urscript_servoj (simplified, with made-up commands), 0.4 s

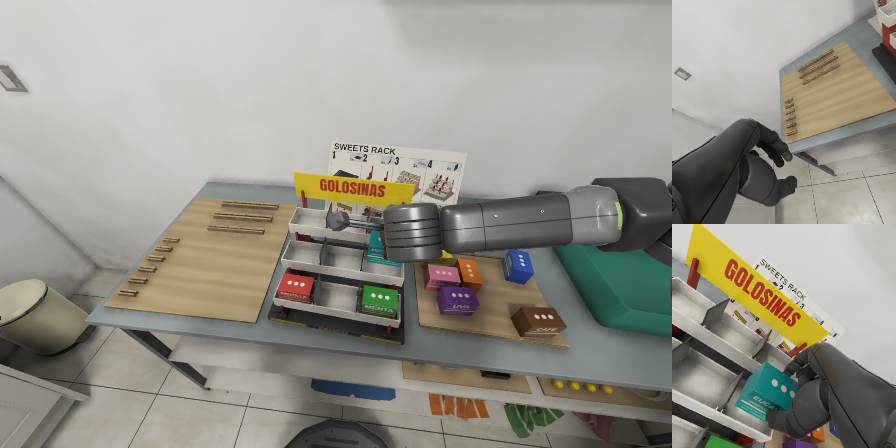R joints 102 29 -102 123 47 -90 105, 456 -72 217, 19 -3 -98, 97 -13 19, 28, tips 16 16 124, 16 74 125, 6 45 63, -10 43 56, -22 42 51. L joints 108 136 -71 139 93 -84 19, 167 481 291, 0 0 -100, -96 -29 0, 18, tips 13 -29 124, 21 -62 125, 4 -62 125, -10 -40 66, -22 -39 60. Torso joints 314. Base. Camera 85 10 611, 73 7 -68, 9 -100 0
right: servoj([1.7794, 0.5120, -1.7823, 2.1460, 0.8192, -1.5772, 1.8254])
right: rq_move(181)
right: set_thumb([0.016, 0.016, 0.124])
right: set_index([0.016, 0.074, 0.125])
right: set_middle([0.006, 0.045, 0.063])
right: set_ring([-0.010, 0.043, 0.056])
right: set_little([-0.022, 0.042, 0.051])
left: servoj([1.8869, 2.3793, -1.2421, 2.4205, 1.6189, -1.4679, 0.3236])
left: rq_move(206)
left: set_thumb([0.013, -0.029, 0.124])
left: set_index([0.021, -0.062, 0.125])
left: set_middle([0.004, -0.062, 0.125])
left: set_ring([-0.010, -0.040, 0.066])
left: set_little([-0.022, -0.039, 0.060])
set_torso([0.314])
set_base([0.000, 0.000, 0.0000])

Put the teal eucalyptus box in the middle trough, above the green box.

right: servoj([1.7042, 0.5007, -1.8477, 2.1285, 0.7107, -1.5460, 1.8636])
right: rq_move(220)
right: set_thumb([0.018, 0.041, 0.118])
right: set_index([0.018, 0.051, 0.119])
right: set_ring([-0.011, 0.043, 0.056])
left: servoj([1.8869, 2.3792, -1.2407, 2.4201, 1.6200, -1.4687, 0.3233])
left: set_thumb([0.014, -0.029, 0.125])
left: set_middle([0.005, -0.062, 0.125])
left: set_ring([-0.010, -0.040, 0.067])
left: set_little([-0.021, -0.039, 0.060])
